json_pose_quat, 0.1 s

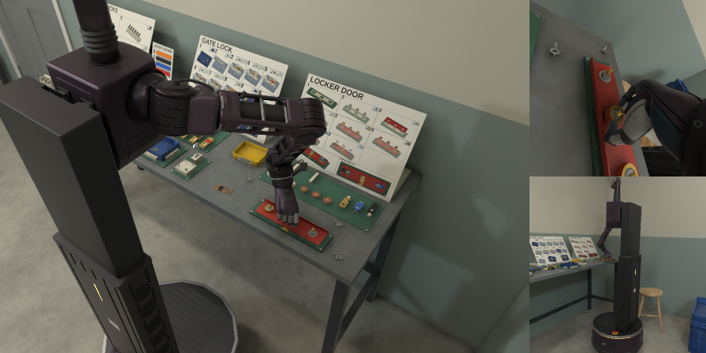R 328 -304 824, 0 0 -100, -65 -76 0, 17, tips 14 18 91, 14 60 91, 5 36 62, -9 33 55, -18 33 50. Base. Camera -409 -734 1803, 59 42 -68, 58 -81 0
{"arm": {"position": [0.328, -0.304, 0.824], "rotation": [0.001, 0.938, -0.345, 0.000], "gripper": 0.017, "thumb": [0.014, 0.018, 0.091], "index": [0.014, 0.060, 0.091], "middle": [0.005, 0.036, 0.062], "ring": [-0.009, 0.033, 0.055], "little": [-0.018, 0.033, 0.050]}, "base": [0.000, 0.000, 0.000]}

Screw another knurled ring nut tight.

{"arm": {"position": [0.328, -0.303, 0.824], "rotation": [0.001, 0.934, -0.356, 0.000], "gripper": 0.016, "thumb": [0.014, 0.020, 0.090], "index": [0.014, 0.059, 0.091], "middle": [0.005, 0.037, 0.062]}}
